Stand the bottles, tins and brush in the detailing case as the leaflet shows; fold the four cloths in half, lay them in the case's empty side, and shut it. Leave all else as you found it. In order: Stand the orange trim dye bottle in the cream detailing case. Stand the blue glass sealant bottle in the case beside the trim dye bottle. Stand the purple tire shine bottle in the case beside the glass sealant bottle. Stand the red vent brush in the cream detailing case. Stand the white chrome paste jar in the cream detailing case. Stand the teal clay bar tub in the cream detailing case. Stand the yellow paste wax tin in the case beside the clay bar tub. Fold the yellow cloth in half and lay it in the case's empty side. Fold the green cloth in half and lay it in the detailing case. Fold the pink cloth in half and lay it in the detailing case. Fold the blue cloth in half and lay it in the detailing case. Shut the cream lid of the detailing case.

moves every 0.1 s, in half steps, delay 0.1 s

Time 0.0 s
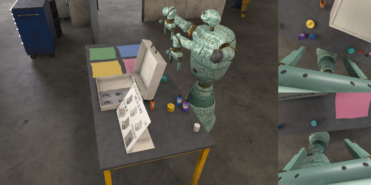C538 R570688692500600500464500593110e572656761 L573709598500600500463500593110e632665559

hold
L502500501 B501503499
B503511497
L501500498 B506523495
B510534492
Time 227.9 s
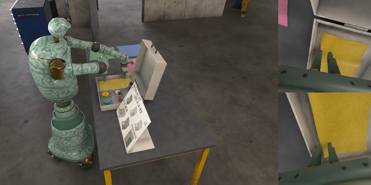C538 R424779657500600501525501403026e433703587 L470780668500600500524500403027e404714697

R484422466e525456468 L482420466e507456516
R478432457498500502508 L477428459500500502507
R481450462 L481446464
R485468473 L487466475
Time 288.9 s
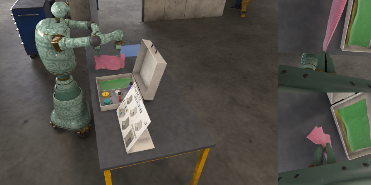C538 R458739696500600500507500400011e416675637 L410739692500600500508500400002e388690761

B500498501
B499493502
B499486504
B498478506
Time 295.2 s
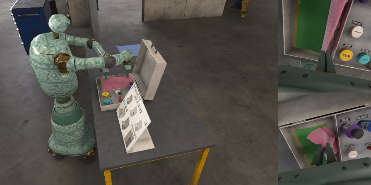C538 R479761641500600500525500403011e450688578 L432762629500600500525500403002e397707693

R489530534 L488530536
R491530535 L490530537
R490530537 L491532535
R491530535 L491532535
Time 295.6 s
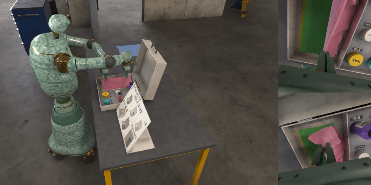C538 R477767647500600500525500403011e449692584 L430767635500600500525500403002e395710698

R489532534501500498500 L491534535
R489532534 L491534535
R491532535 L491534535
R491532533 L491532535
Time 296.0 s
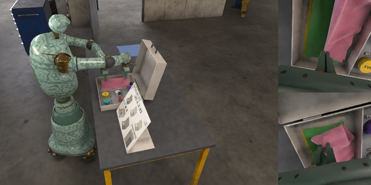C538 R475775656500600500525500403011e445698594 L428776644500600500525500403002e390716706

R491534533 L491532535
R491532533 L491532535
R492528531 L490530531e475526520
R492524527 L492526525e479522515
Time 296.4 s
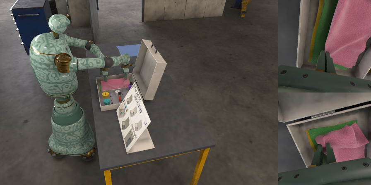C538 R473781662500600500525500403011e442703601 L427782650500600500525500403002e387719710

R495516519 L495518517501500498500
R498510512 L498510512
R500504504 L498504506
hold
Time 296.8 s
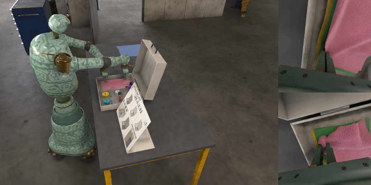C538 R472785667500600500525500403011e437706608 L426786655500600500525500403002e383722713

hold
hold
R498500499500500500513 L500498500500500500514
hold
hold
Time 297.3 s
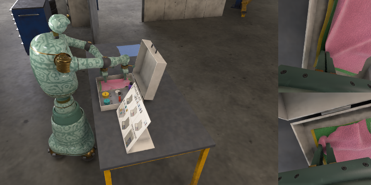C538 R472785667500600500525500403023e437706608 L425786655500600500525500403016e383722713

hold
hold
L498500499
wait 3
R500490500 L500492500
R499482502 L499482502
R499468502 L499466502
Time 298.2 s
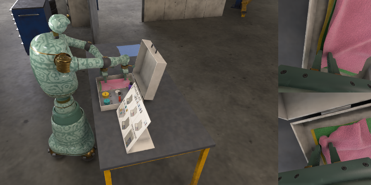C538 R472785667500600500525500403024e437706607 L425786655500600500525500403016e383722713

R497456501 L497450503500500500506
R496444499 L496434509
R497442497500500500503 L495430524500500500507
R498446495 L495440552501498498500
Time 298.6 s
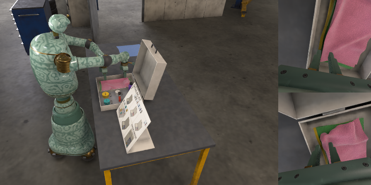C538 R472777667500600500525500403024e440700605 L425776656501600500525500403022e385716716

R497456492 L495454580501496496507
R496464494 L494464592502494494500
R496468494499500502506 L497468595503494493507e450484562
R491472490501500498500 L509474592503496493500
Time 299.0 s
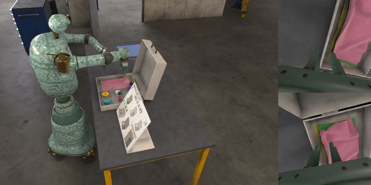C538 R471767666501600500525500403027e443694601 L424766671504600501527500404036e379708728

R487478489501498496507 L526482587503496493505
R480484486503496493500 L548488581505496493500
R475488486504494491506 L561496575505496491505
R472490485504492489500 L569498572504496491500
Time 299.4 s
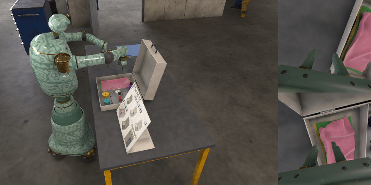C538 R469762664504600501526500403040e445689596 L429762689509600503530500405048e371706736

R472488485502492488506 L565500566504496491500
R473488487502494488500 L551498550503496493500
R475490488502494488500 L533498532502498494500
R481494488503496493500 L516498515
